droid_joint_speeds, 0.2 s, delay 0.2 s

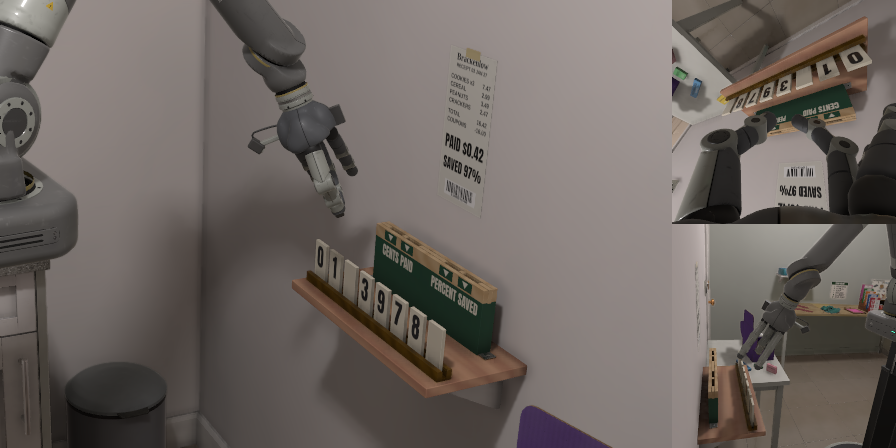R joints -20 31 -14 110 -37 32 -29, 650 -9 1114, 30 -30 -91, 61 79 -6, 19, tips 0 -22 176, 30 125 157, 0 20 178, -30 125 157. Torso joints 938. Camera -417 -1457 1734, 56 75 -35, 82 -58 6

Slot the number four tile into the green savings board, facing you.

[0.08, 0.12, -0.02, 0.01, 0.47, -0.45, 0.71, 0.87, 0.000, 0.000, 0.000, 0.000, 0.000, 0.000, 0.000, 0.000, 0.000, 0.000, 0.000, 0.000, 0.000]
